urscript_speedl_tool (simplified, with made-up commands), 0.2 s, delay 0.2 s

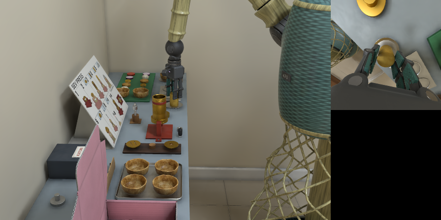R 39 667 1728, 0 100 0, -55 0 84, 43. Base. Camera 735, 0 40 92, 100 1 0

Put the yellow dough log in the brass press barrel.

speedl(in_tool([0.000, 0.001, -0.008, 0.00, 0.00, 0.00]), a=5)
rq_move(176)
set_base([0.000, 0.000, 0.00])
